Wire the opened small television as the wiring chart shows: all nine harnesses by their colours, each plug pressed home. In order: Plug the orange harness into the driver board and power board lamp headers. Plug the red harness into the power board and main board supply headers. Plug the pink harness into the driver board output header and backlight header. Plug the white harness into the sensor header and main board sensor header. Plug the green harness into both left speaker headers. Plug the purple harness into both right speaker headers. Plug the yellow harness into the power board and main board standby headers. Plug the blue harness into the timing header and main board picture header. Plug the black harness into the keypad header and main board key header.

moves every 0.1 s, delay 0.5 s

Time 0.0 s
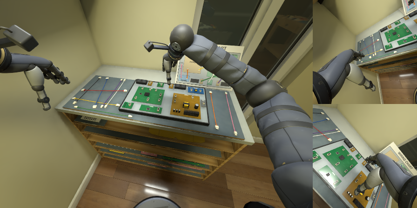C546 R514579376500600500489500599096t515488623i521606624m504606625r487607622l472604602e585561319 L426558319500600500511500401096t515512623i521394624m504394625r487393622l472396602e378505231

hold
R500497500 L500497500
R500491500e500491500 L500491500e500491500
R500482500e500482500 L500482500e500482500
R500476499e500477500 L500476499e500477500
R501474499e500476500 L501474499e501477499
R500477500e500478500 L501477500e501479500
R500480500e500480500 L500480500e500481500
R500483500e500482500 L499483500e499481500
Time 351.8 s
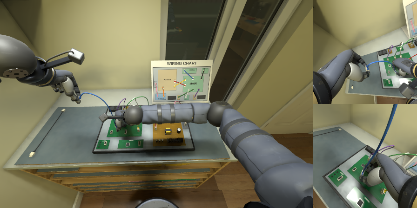C546 R450630337465593486463500593008t516530624i515562625m507545562r490543556l478541551e558583319 L430570329501600501537500407007t515468624i515437626m507455563r490457556l478458551e371535262

hold
Rt501506499i501495499 L500499500
Rt499500500i500499500
Rt500498500i500501500
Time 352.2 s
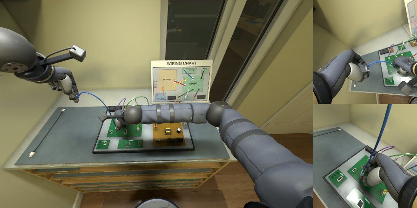C546 R450630337465593487464500593008t516530624i515562625m507545562r490543556l478541551e558583319 L430570329500600500537500407008t515469625i515436626m506456564r490457557l478458552e372535262

R500500500t500497500i500503500
Rt500497500i500504500
Rt500494500i500507500m500500502r500499502l500499502
Rm500499507r500497503l500499504
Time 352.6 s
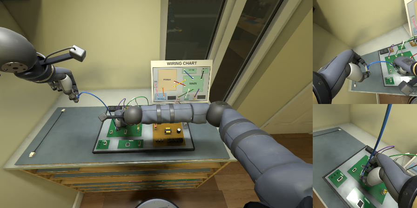C546 R450630337465593487464500593009t516529624i516563626m507545562r490543556l478541551e558583319 L430570329500600500537500407007t515469624i515436626m507456566r490458558l479459553e371535262

Rt500497500m500498508r500498506l500499503
Rm499499507r500499504l501499505
Rm499500505
Rr500500502l501499504
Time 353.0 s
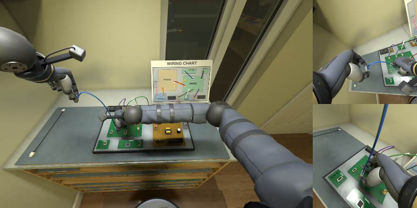C546 R450630337465593487464500593018t515524624i515569625m507545564r490542557l478541552e558583319 L430570329500600500537500407007t515469624i515436626m507456566r490458558l479459553e371535262

Rr500500502l500500502
Rr500500502l500500501
Rm500500501r500500502
R501500500r500500502
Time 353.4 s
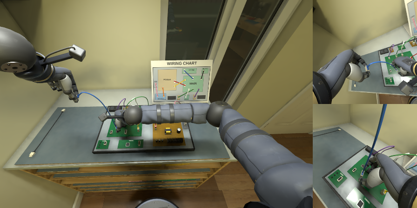C546 R450630337465593487464500593020t515522624i516571626m506543573r490540563l479539558e558583319 L430570329500600500537500407007t515469624i515436626m507456566r490458558l479459553e372535262

R504499501
R509498502500500499500
R516498501501500498500
R522499493502500494500
R524502483504500490500
R524504475505499486500e502490503
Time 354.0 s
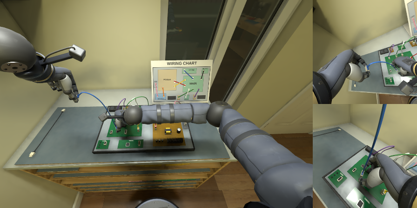C546 R452630337465593487464500593020t515522624i516571626m506543574r490540566l479539559e559583319 L430570329500600500537500407007t515469624i515436626m507456566r490458558l479459553e372535262

R522505471506499484500e495490504 L500500499
R518505474505500486500e492493503
R512504481503500490500
R507502489502500494500
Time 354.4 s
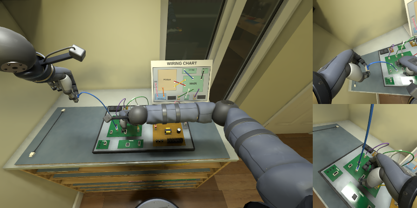C546 R461630332475596491464500593020t515522624i516571626m506543574r490540566l479539559e563582319 L430570329500600500537500407007t515469624i515436626m507456566r490458558l479459553e371535262

hold
hold
hold
hold
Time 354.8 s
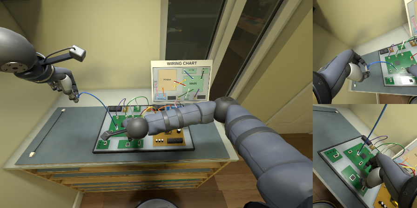C546 R469632323492600497463500593020t515522624i516571626m506543574r490540566l479539559e562579320 L430570329500600500537500407007t515469624i515436626m507456566r490458558l479459553e372535262

hold
hold
hold
hold
R497499504499500502500
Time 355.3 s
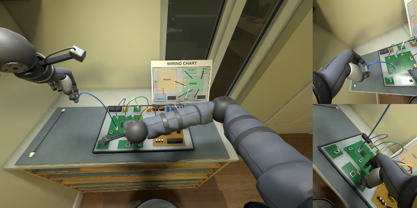C546 R469632323493600497463500593020t515522624i516571626m506543574r490540566l479539559e561579320 L430570329500600500537500407007t515469624i515436626m507456566r490458558l479459553e371535262

R493498510499499504500
R488496518498499507500
R483494524497500510500
R481493527496500512500
R482494526497499512500e503502499
R486495521498499510500e501500500
R491496513499500506500
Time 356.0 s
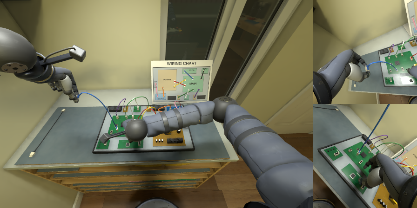C546 R467632326489599496462500593020t515522624i516571626m506543574r490540566l479539559e561579320 L430570329500600500537500407007t515469624i515436626m507456566r490458558l479459553e372535262

R496498506500500503500
hold
hold
hold
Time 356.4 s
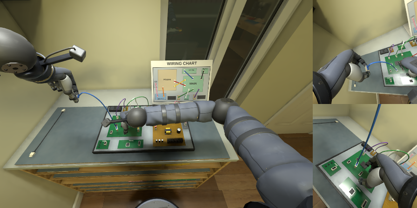C546 R458629337472596491462498592020t515522624i516571626m506543574r490540566l479539559e562580320 L430570329500600500537500407007t515469624i515436626m507456566r490458558l479459553e372535262

hold
R495504497500501502500
R490507495499501503500
R487508494
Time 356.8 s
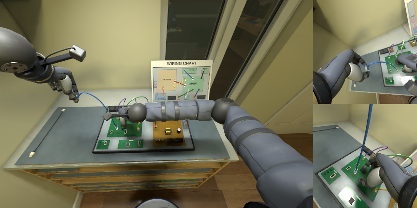C546 R456628339470595490462497592020t515522624i516571626m506543574r490540566l479539559e562580320 L430570329500600500537500407007t515469624i515436626m507456566r490458558l479459553e371535262

R487507495500500501500t500504500i500496500
R491505496t500505500i500495500
R496502498t500505500i500495500
Rt500504500i500495500 Lt500493499r500500501l500500501
R500500500t500504500i500495500
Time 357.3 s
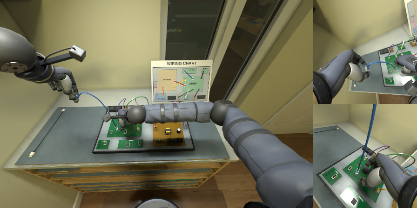C546 R454630338467594490463497593020t515522624i516571626m506543574r490540566l479539559e559583319 L430570329500600500537500407007t515469624i515436626m507456566r490458558l479459553e371535262

Rt500504500i500495500
Rt500501500
Rt500503499i500495498m500500499
Rt500508498i501491497m500500497r500501498l500500498
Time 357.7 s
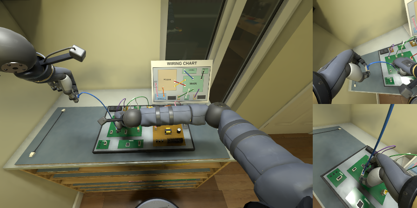C546 R450632336467594490463497593013t515527624i516566626m506543574r490540566l479539559e557584318 L430570329500600500537500407007t515469624i515436626m507456566r490458558l479459553e372535262

Rt501512496i502489496r500500497l501500497
Rm500500497r500500497
Rt501512497m500500497r500500497l501501497
Rm500500497r500500497
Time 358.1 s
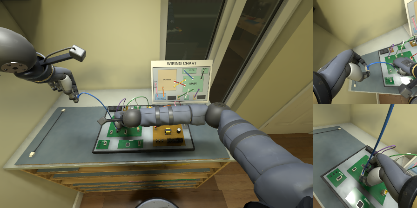C546 R450632336467594490463497593009t515529625i516563626m506543574r490540566l479539559e557584318 L430570329500600500537500407008t514469625i515436626m507456566r490458559l478459554e372535262

Rm500500497r500500497l500500498 L500500500
R502500499500502499500m500500497r500500497l500500498 L501504503501501499500
R503499498499504498500 L503509507501502497500
R505498497498507497500i501489497m500500497r500501497l500501498 L505517514502503493500
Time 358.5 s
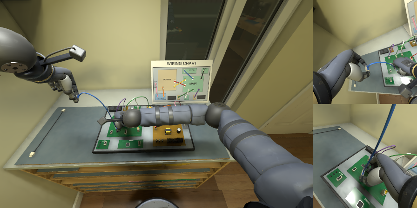C546 R450632336467594490463497593008t515530624i516562625m506544570r490540562l479540556e557584318 L430570329500600500537500407008t514469625i515436626m507456566r490458559l478459554e371535262

R507497496498510496500 L506526521502505489500
R509496494498513495500 L507533525503506486500t501492498i501508498
R511496493497515494500m500501498r499501499l500501499e491494502 L508538527504507485500t501491498i501509498r500500499
R513496493496515494500e492494502 L508541524504507485500t501490497i501510497m500499499l500500499
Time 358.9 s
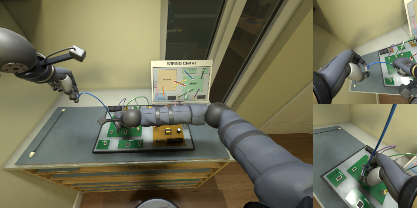C546 R451632336468594491466498594008t515530624i516562625m506544567r490540559l479540553e556584318 L431572330502600500536500407008t514469625i515436626m507456566r490458559l478459554e371536263

R516496492496513494500 L507542519504508484500t502489497i502511497m500499498r500499498l500499498
R522497489497511495500r500502499 L505544514504508484500t502488496i502513496m500499498r500499498
R529499485498508496500 L504546509504507484500t501487496i502514496m500500498r499499498l500499498e496519492
R535505482 L504548507504507484500
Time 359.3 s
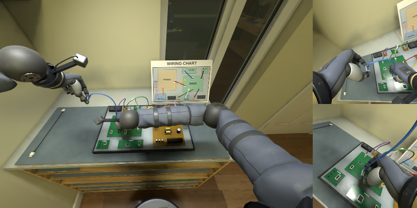C546 R455630334473596493484503599008t515530624i516562625m506544564r490541557l478541552e554584318 L435585340521598503527497404007t514469625i515436626m507456566r490458559l478459554e370545262

R538511482500501499500 L504547507504507484500
R533514484 L504543506503506485500r500500499
R525514488e522505495 L503536505503505488500
R514511492 L501526504503504491500
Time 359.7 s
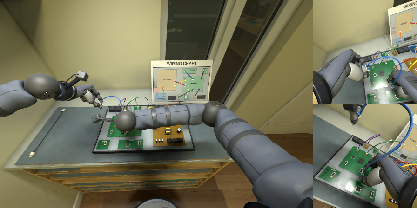C546 R463629330477597492500508600008t515530624i516562625m506545563r490543556l478542551e556584318 L438602347540591504516497401007t515468625i515437626m507455564r490457557l478458552e368554260

R506505496 L500516503502502495500
R502502498 L500507501501501498500
L500502500500500499500t502491498i502510497
Lt501494499i501507498m500500501r500500501l501501501
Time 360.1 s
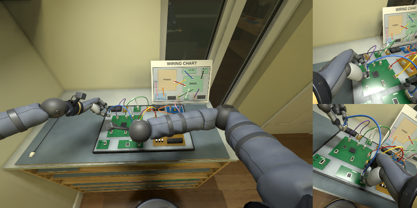C546 R477634323478597493502508600008t515530624i516562625m506545563r490543556l478542551e568587316 L440620349560580502506498400007t514468624i515437626m507455563r490457556l478458551e368562260

Lm500500502r500501502l501501502
Lt501492498r500501502
Lm500500502r500501502
hold
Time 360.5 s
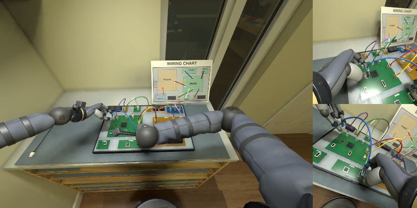C546 R480636321479597493502508600008t515530624i516562625m506545563r490543556l478542551e570588316 L441626350565576502503500400007t514468625i515437626m507455563r490457556l478458551e369565261

hold
R500504500500500498500t501512496i501488496
R500508500500500497500t501513496
R499507500
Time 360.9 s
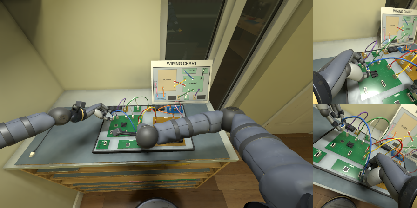C546 R480636321479597493502508600008t515530624i516562625m506545563r490543556l478542551e570588316 L440626350565576502503500400008t514469625i515436626m507456565r490458558l478459553e369565261

R499503500500500499500
R498502502500499499500t501512497
R497502503500498500500 L501500500
R498501503502498503500
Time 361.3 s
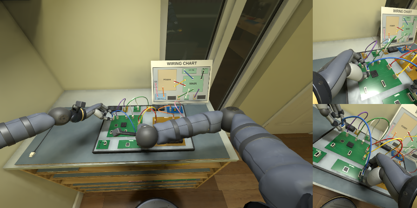C546 R480638321481598493502508600008t515530624i515562625m506545563r490543556l478542551e568588316 L440626350565576502503500400008t515469625i515436626m507456566r490458559l478459553e369565261

R499501502505498506500
R502501499508502508500
R505502497509506509500
R506502498508502510500
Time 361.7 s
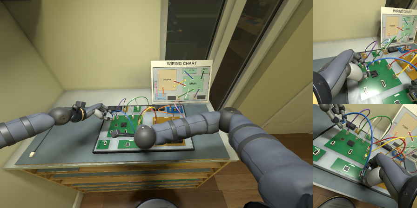C546 R479639322482598493501508600008t515530624i515562625m506545563r490543556l478542551e567588316 L440626350565576502503500400008t515469625i515436626m507456566r490458559l478459553e369565261

R506502498507496509500e521502494
R505502497504499506500e513502496
R504502497501503502500
R500502499497502498500
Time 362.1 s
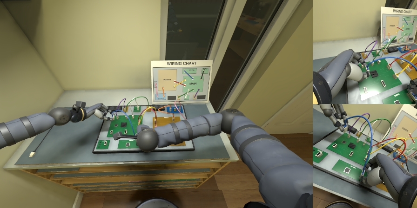C546 R479639322472596503503498600008t516529624i515561625m506545563r490543556l478542551e571591314 L440626350565576502503500400008t515469625i515436626m507456566r490458559l478459553e369565261

R496502501495499495500
R496502502496499496500
hold
hold
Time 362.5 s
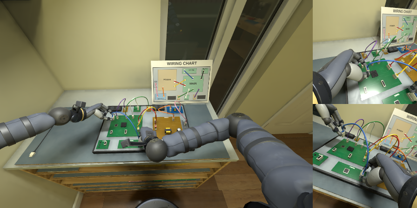C546 R481639321463593509503492600008t516530624i515562625m506545563r490543556l478542551e576593312 L440626350565576502503500400008t515469625i515436626m507456566r490458559l478459553e369565261

R501502500501498499500t500516495i503485495
R501503500t501526490i504475490m500500501r500499501l500500501
R501504501497501500500t502532486i506469486r500500501
R500504501494504500500t502532486i501469485
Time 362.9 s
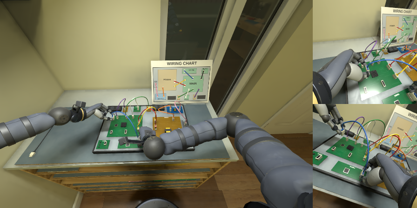C546 R480639322468594504502496600008t516530624i515562625m506545563r490543556l478542551e574592313 L441626350565576502503500400008t515469625i515436626m507456566r490458559l478459553e369565261

R500505501497502500500t502533485m500500499r500500499l500500499
R500506500501499499500
Rt505532486
hold
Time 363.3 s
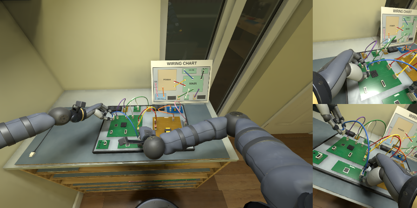C546 R480639321468595504500496600007t517530624i523560625m506545563r490543556l478542551e575592313 L440626350565576502503500400008t515469625i515436626m507456566r490458559l478459553e369565261

R501506500500499500500
hold
hold
hold
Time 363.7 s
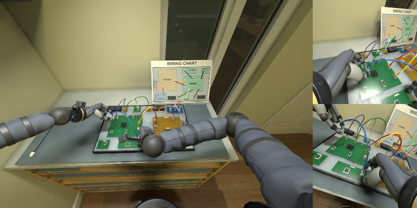C546 R480639322468595503502498600007t515531624i517561625m506545563r490543556l478542551e574592313 L441626350565576502503500400008t515469625i515436626m507456566r490458559l478459553e369565261

R501506501497501499500t505535484i505467483
Rt505536483
R501506500502500499500
R501507500505500499500
